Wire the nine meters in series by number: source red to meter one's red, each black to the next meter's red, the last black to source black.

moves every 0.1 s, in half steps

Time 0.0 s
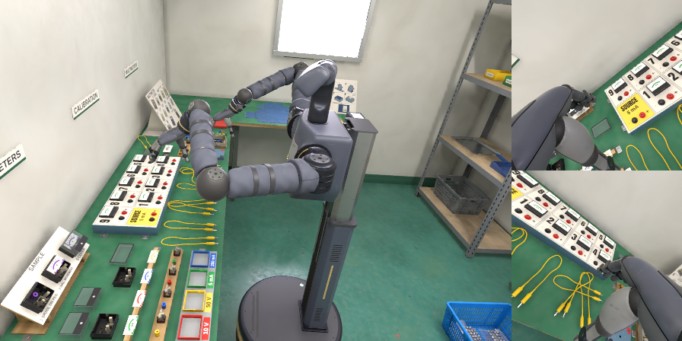C529 R468658621500600500400500501096t515488623i521606624m504606625r487607622l472604602e560583657 L433639513500600500600500499096t515512623i521394624m504394625r487393622l472396602e479617439

hold
Rm500498500
Ri498500500m500481499r500489501l500498501
Ri496500500m500456485r500458494l502476507
Ri495500500m502444462r502436467l506446496
Rm502457456r503448447l507438468
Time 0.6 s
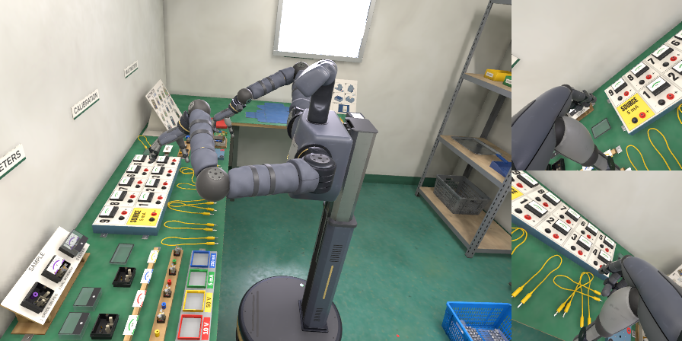C529 R468658621500600500400500501076t515488623i517605624m505553601r488551604l476565606e560583657 L433639513500600500600500499096t515512623i521394624m504394625r487393622l472396602e479617439

Ri498500500m502481468r502477454l504461454
Rr501496475l502487462
Rm500499494r500500493l500501483
Rm500500495r500500498
Rr500500498l501500498 Lm500502500
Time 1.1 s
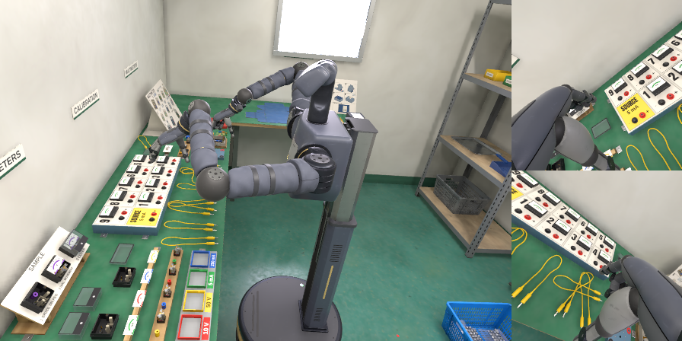C529 R468658621500600500400500501072t515488623i516605624m506544576r490540567l478539561e560583657 L433639513500600500600500499096t515512623i521394624m504394625r487393622l472396602e479617439

Rl501500499 Li498500500m500519499r500511501l500502501
Li496500500m500544485r500542494l502524507
Li495500500m501556462r502564467l506554496
Lm502543456r503552447l507562468
Li498500500m502519468r502525453l504539454
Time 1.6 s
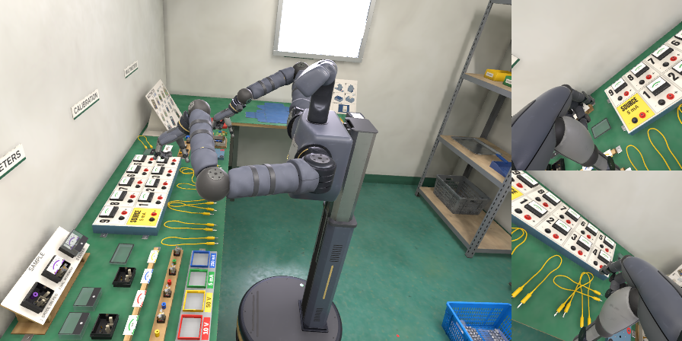C529 R468658621500600500400500501072t515488623i516605624m506544574r490540566l479539560e560583657 L433639513500600500600500499072t515512623i516396624m505455586r490460581l478458588e479617439

Ll502513465
Lm501501494r500500493l501500485
Rt500501500i500499500 Lt500499500i500501500m500500495r500500497l501500493
R497494493498498501500t500509501i499491501 L505498490502502499500t500491501i500509501
R493484481497494499500t500511501i499489501 L510496477502506499500t500488501i500511501
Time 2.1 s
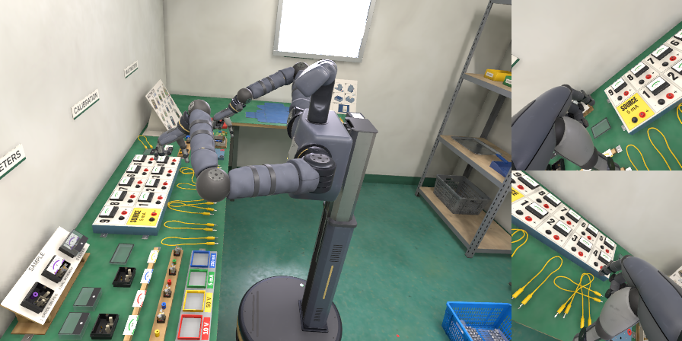C529 R467657620500600499400500500064t515493624i515600625m506544574r490540566l479539560e560583657 L433639512500600501600500498064t515507624i516401625m506456575r490460566l479461560e479617438

R487466462493488498500t500514500i500485497 L522492453506510500500t500486499i499515496
R480450443490480497500t500512494i500486490 L533486427510516498500t500488494i500514490
R475438430488476498500t500513487i501485483 L539482409512520497500t500487487i501515483
R471432426486474497500t501512484i501489486 L543482401512524497500t500488484i501511486
R470432424484474498500t501511487i502490492 L545482401512524497500t501489488i501510493
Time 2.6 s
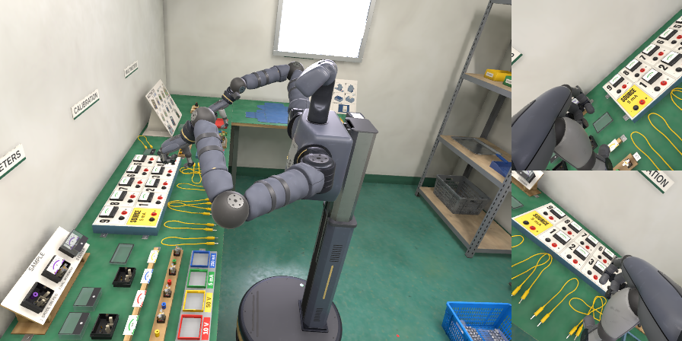C529 R461643603504599489402501480032t516513611i516577608m506544574r490540566l479539560e552583657 L443635491502600509598500481031t516486610i516423608m506456574r490460566l479461559e492621417

R471434426484474498500t501513493i501490498 L545482401511522496500t501487493i501510498
R474440433487476499500i501495500 L544482405511522496500t501490498e597500419
R479452446488480498500t500504499i500495500 L541482408512522497500t501491499i501505500e596500432
R487470467491488499500 L533484425510518498500t500498500i500503499e578500452
R492486486t500499500 L524490447507512497500t501492497i502512495m500500497r500499498l500499498
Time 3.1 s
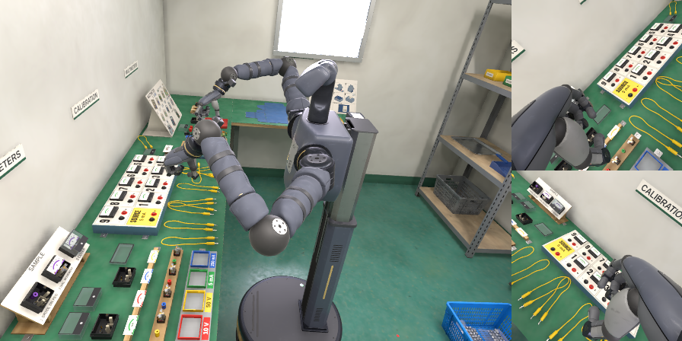C529 R456630589508598481407500464018t517523606i517568608m506544574r490540566l479539560e541578652 L453630468507598518593501463014t517474606i517433607m506456574r490460566l479461559e516622397

Rt500501500 L513494473504508499500t500501500i500502500m500501500r500499500l500499500
R499500503t500503500i500499500 Lt501499500m500500501l500500501
Rt500501500 Lt501494498i501504499m500499500r500500499l501500500
Rt501504499i501495498m500500499r500500499l500500499 Lt500500501i500498501m500499501r500500501l500500501
Rt501502500i500499500m501500500r500501500 L499500498
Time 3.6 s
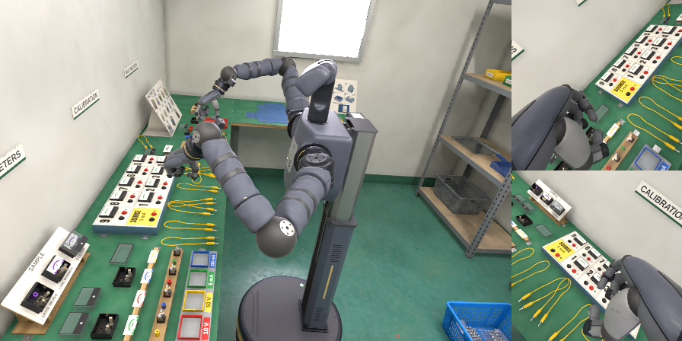C529 R456630589508598481407500464013t517526606i518565607m506543574r490540566l479539559e541578652 L454630466508598519592500461007t518469605i518438606m506456574r490460566l479461559e520622395

R501498502t501504499i501496498m500500499r500500499 Li499495502r500500501
R500498506t500500501i499502501m500500501r500500501
R502496516500502500500i500502501
R505494524499506503500l500500501
R507492534499508503500e528512511
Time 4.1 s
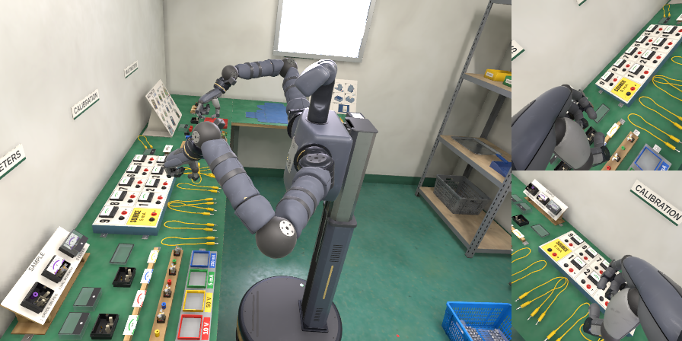C529 R456629592506598480406499466013t517527606i518567608m506543574r490540566l479539559e543579654 L454630466508598519592500461012t517472607i518434608m506456575r490460566l478461560e520622395

R510492541498510501500
R509492546498512501500
R513494549498512501500
R514498551496512501500e536538520
R515500550494514500500
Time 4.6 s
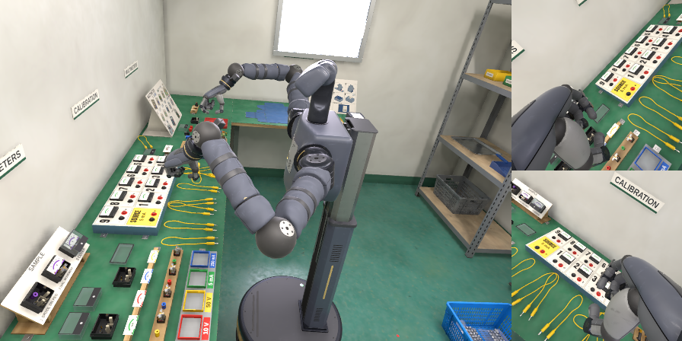C529 R459628604503597477403497476013t517527607i518567608m506543575r490540567l479539560e552587659 L454630466508598519592500461012t517472607i518434608m506456575r490460566l478461560e520623395

R516504545494512500500
R515508539494510500500
R512512532493508498500
R511514522492506497500e506564515
R506516510492504497500e494570513
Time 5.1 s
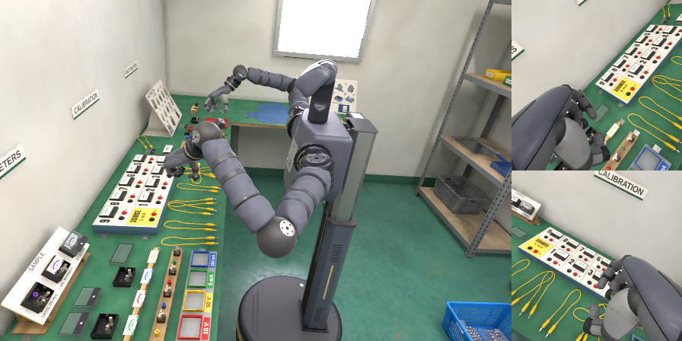C529 R463630613501595469401496485013t517527607i518567608m506543575r490540567l479539560e557604664 L454630466508598519592500461012t517472607i518434608m506456575r490460566l478461560e520622395

R502518499493500498500e485570510
R498516490495496498500e476564505
R494514479495494498500e466560501
R491512471497492497500e454554499 Le499498498
R488506464501490497500e447546497
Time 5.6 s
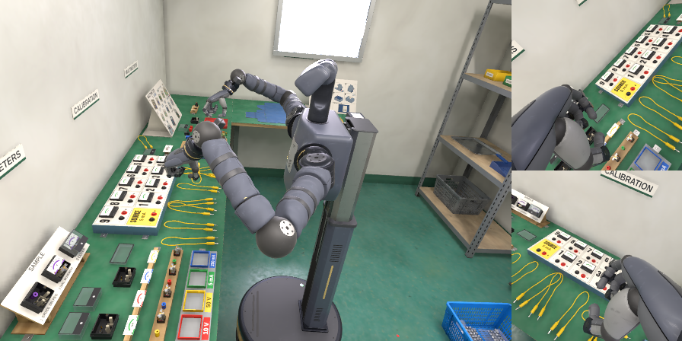C529 R461634609505593465402498481013t517527607i518567608m506543575r490540567l479539560e550620665 L454630466508598519592500461012t517472607i518434608m506456575r490460566l478461560e520622395

R486502458504488500500e443534492
R485498456504488500500e442528490
R486494454506488500500e441518487 Le499496498
R487490456509490501500e440510485
R490490459510490503500e449502486
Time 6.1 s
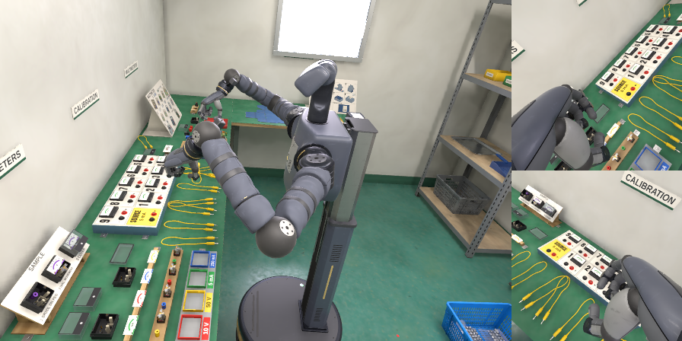C529 R458633597508595471404499471013t517527607i518567608m506543575r490540567l479539560e534627662 L454630466508598519592500461012t517472607i518434608m506456575r490460566l478461560e520622395

R492490462510490503500e456498487
R493488466510492503500e461494488
R493488472509494501500e465490488
R496490478507494502500e472492489
R496494484505496502500e479492491
